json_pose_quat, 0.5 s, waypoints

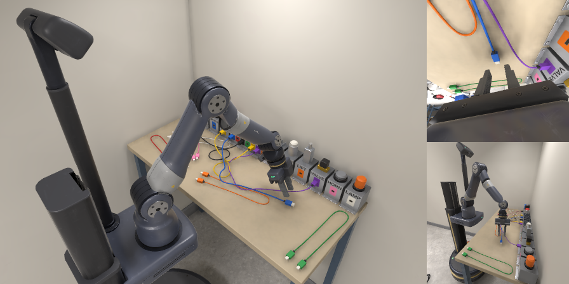R 525 -194 71, 12 -41 -90, 96 27 1, 32. Base. Camera -222 -645 939, 52 61 -60, 75 -66 -3
{"arm": {"position": [0.525, -0.194, 0.071], "rotation": [0.178, 0.591, 0.775, -0.131], "gripper": 0.032}, "base": [0.000, 0.000, 0.000]}

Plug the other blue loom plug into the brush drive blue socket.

{"arm": {"position": [0.523, -0.204, 0.020], "rotation": [0.231, 0.606, 0.752, -0.115]}}
